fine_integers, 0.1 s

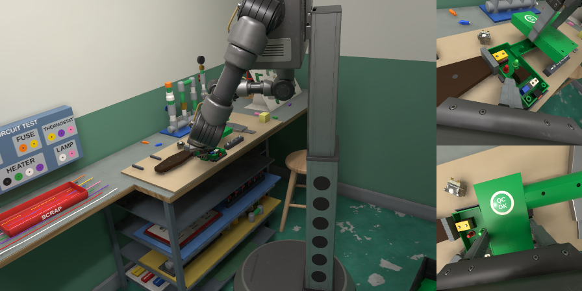R 403 -259 95, 16 -6 -99, -39 -92 -1, 79. L 408 -84 64, 28 -73 -62, -93 -36 0, 0. Base. Camera -134 1411 797, 27 -87 -41, -96 -26 -8
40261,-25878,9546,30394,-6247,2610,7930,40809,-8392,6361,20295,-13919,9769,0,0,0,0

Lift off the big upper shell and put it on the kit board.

39666,-32212,9494,30320,-6254,2612,6934,40718,-8149,5373,20484,-14016,9526,0,-1,-1,-2
